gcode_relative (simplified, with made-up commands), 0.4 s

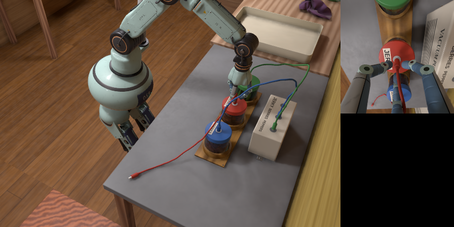R 525 -10 164, 0 -1 -100, 84 -55 1, 24, tips 0 -20 147, 17 10 146, -18 10 146. Base. Camera 775 -1044 1106, -34 61 -71, 88 48 0

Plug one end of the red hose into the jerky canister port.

G91 G1 X0.3 Y-0.9 Z-1.0 A0.0 B0.0 C0.0 S9.4
M100 (thumb) 0.0 4.9 0.0
M100 (index) -3.5 -1.8 0.1
M100 (middle) 3.4 -1.8 0.1
